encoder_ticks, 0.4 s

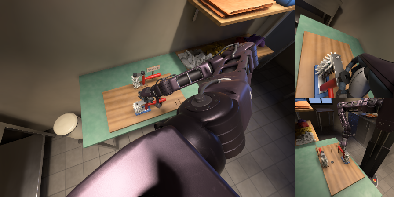R joints 45 80 -91 132 17 -38 57, 330 -221 148, -2 0 -100, 89 45 -2, 12, tips 14 22 90, 16 56 91, 5 38 53, -8 36 47, -18 35 43. Torso joints 808. Base. Head -39 62. Camera 100 -44 711, 37 -30 -88, -64 -77 0
2558,2959,1008,3552,2237,1621,2702,12,14,22,90,16,56,91,5,38,53,-8,36,47,-18,35,43,808,0,0,2048,1599,2749

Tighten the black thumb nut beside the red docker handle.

2490,2923,1050,3600,2106,1432,2951,0,15,31,87,17,45,87,5,37,53,-8,35,47,-18,35,43,808,0,0,2048,1600,2749
